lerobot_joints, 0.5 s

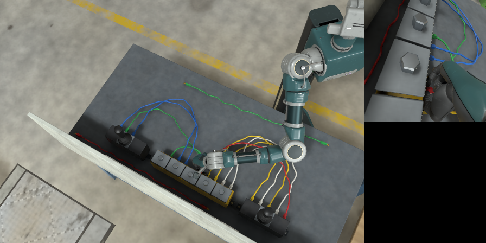R joints 52 9 97 88 -66 -69 58, 255 -623 48, 30 -2 -96, -85 -47 -25, 0, tips 13 36 106, 18 57 109, 7 45 63, -10 43 56, -22 42 51. Torso joints 782. Base. Camera 695 -678 1760, -39 2 -92, 24 97 -9
{"j1.pos": 51.9, "j2.pos": 9.3, "j3.pos": 96.9, "j4.pos": 87.9, "j5.pos": -66.0, "j6.pos": -69.1, "j7.pos": 57.8, "grip.pos": 0, "thumb_x.pos": 13.3, "thumb_y.pos": 35.6, "thumb_z.pos": 105.6, "index_x.pos": 18.3, "index_y.pos": 56.6, "index_z.pos": 109.3, "middle_x.pos": 6.8, "middle_y.pos": 44.7, "middle_z.pos": 62.7, "ring_x.pos": -10.4, "ring_y.pos": 43.1, "ring_z.pos": 55.8, "little_x.pos": -21.9, "little_y.pos": 41.6, "little_z.pos": 50.6, "t1.pos": 782.3, "forward.pos": 0.0, "left.pos": 0.0, "turn_left.pos": 0.0}

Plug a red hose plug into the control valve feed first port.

{"j1.pos": 52.5, "j2.pos": 11.2, "j3.pos": 95.5, "j4.pos": 84.8, "j5.pos": -68.6, "j6.pos": -71.7, "j7.pos": 56.2, "grip.pos": 0, "thumb_x.pos": 21.3, "thumb_y.pos": 58.2, "thumb_z.pos": 90.0, "index_x.pos": 24.8, "index_y.pos": 31.6, "index_z.pos": 89.3, "middle_x.pos": 6.8, "middle_y.pos": 44.7, "middle_z.pos": 62.6, "ring_x.pos": -10.7, "ring_y.pos": 43.4, "ring_z.pos": 55.6, "little_x.pos": -21.5, "little_y.pos": 41.6, "little_z.pos": 50.5, "t1.pos": 782.2, "forward.pos": 0.0, "left.pos": 0.1, "turn_left.pos": 0.0}
